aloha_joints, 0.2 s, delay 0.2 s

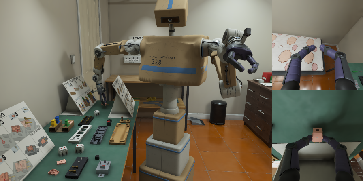R joints 20 89 -131 71 19 31 -106, -76 -632 46, -9 23 -97, -93 -38 0, 25, tips 0 -21 145, 0 20 146. L joints 43 21 1 116 27 -98 92, 545 446 493, 85 28 -44, 40 -89 22, 11, tips 0 14 146, 0 -14 146. Torso joints 603. Base. Camera 1310 463 587, -85 -47 -24, -49 87 0
[0.757, 0.359, 0.014, 2.033, 0.468, -1.717, 1.601, 0.09, 0.000, 0.014, 0.146, 0.000, -0.014, 0.146, 0.343, 1.561, -2.295, 1.234, 0.340, 0.538, -1.853, 0.20, 0.000, -0.021, 0.145, 0.000, 0.020, 0.146, 0.603, 0.000, 0.000, 0.000]

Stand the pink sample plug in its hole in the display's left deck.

[0.756, 0.359, 0.011, 2.033, 0.469, -1.716, 1.603, 0.09, 0.000, 0.013, 0.146, 0.000, -0.014, 0.146, 0.227, 1.856, -1.861, 1.786, 0.086, 0.030, -2.053, 0.08, 0.000, -0.001, 0.137, 0.000, -0.011, 0.132, 0.604, 0.000, 0.000, 0.000]
